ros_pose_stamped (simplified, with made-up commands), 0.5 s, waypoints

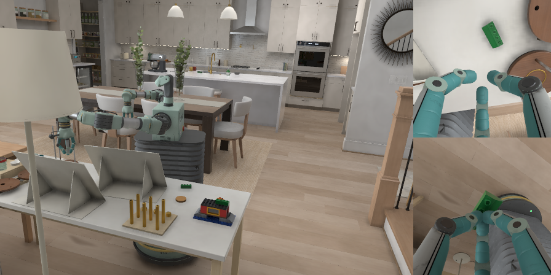R 425 -407 149, 0 0 -100, -97 24 0, 0, tips 0 -7 147, 6 4 147, -6 4 147. L 550 380 170, -1 0 -100, 100 4 -1, 18, tips 0 17 146, 15 -9 146, -15 -9 147. Base. Camera -328 2083 833, 4 -96 -29, -100 -6 5
right_pose: {position: {x: 0.4246, y: -0.4071, z: 0.1489}, orientation: {x: -0.615, y: 0.788, z: -0.001, w: 0.000}}
right_gripper: {position: 0.0000}
right_thumb: {thumb_x: 0.0000, thumb_y: -0.0071, thumb_z: 0.1471}
right_index: {index_x: 0.0061, index_y: 0.0044, index_z: 0.1470}
right_middle: {middle_x: -0.0055, middle_y: 0.0040, middle_z: 0.1471}
left_pose: {position: {x: 0.5502, y: 0.3798, z: 0.1701}, orientation: {x: -0.691, y: -0.722, z: 0.004, w: 0.002}}
left_gripper: {position: 0.0183}
left_thumb: {thumb_x: 0.0000, thumb_y: 0.0168, thumb_z: 0.1465}
left_index: {index_x: 0.0151, index_y: -0.0087, index_z: 0.1464}
left_middle: {middle_x: -0.0150, middle_y: -0.0085, middle_z: 0.1469}
base: {forward: 0.0000, left: 0.0000, turn_left: 0.000}

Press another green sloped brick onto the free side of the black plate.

right_pose: {position: {x: 0.4246, y: -0.4073, z: 0.1488}, orientation: {x: -0.615, y: 0.788, z: -0.001, w: 0.000}}
right_thumb: {thumb_x: 0.0000, thumb_y: 0.0031, thumb_z: 0.1420}
right_index: {index_x: -0.0063, index_y: -0.0039, index_z: 0.1391}
right_middle: {middle_x: 0.0066, middle_y: -0.0041, middle_z: 0.1393}
left_pose: {position: {x: 0.5937, y: 0.4018, z: 0.0660}, orientation: {x: -0.688, y: -0.725, z: 0.000, w: 0.002}}
left_thumb: {thumb_x: 0.0000, thumb_y: 0.0166, thumb_z: 0.1463}
left_index: {index_x: 0.0144, index_y: -0.0086, index_z: 0.1462}
left_middle: {middle_x: -0.0147, middle_y: -0.0083, middle_z: 0.1467}
base: {forward: 0.0001, left: -0.0001, turn_left: 0.000}
